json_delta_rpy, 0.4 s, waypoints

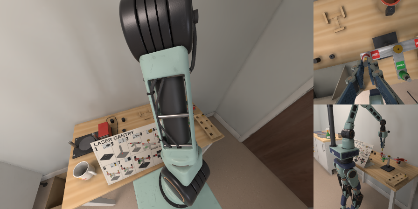R 410 -158 259, 11 0 -99, 0 -100 0, 12. Base. Camera -5 104 785, 65 -27 -71, -38 -93 0

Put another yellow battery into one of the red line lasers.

{"arm": {"position": {"x": -1.8, "y": 0.5, "z": -4.2}, "rotation": {"roll": 0.1, "pitch": 0.1, "yaw": 0.0}, "grip": 0.00}}
